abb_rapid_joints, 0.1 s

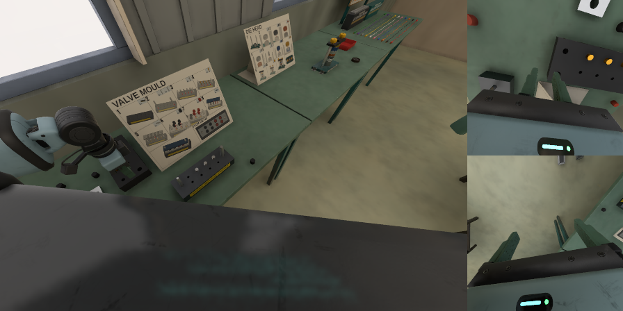R joints 140 75 -92 114 -67 114 -135, 344 -392 402, 0 0 -100, 0 100 0, 110. L joints 72 81 -71 124 78 -82 3, 343 394 108, -1 1 -100, 64 77 0, 30. Torso joints 484. Base. Head 6 55. Camera 127 8 575, 56 6 -82, 11 -99 0
T_ROB_R: MoveAbsJ [139.9,74.6,-91.7,114.3,-67.3,114.4,-135.5], vmax, fine, tool0;
T_ROB_R: g_MoveTo 110.0;
T_ROB_L: MoveAbsJ [71.7,80.9,-70.7,123.6,78.1,-81.9,2.8], vmax, fine, tool0;
T_ROB_L: g_MoveTo 29.6;
Set_torso [484.3];
Set_base [0.0,0.0,0.0];
Set_head [6.4,55.5];

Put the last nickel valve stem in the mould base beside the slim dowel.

T_ROB_L: MoveAbsJ [71.3,83.4,-69.5,115.9,80.7,-80.5,-7.3], vmax, fine, tool0;
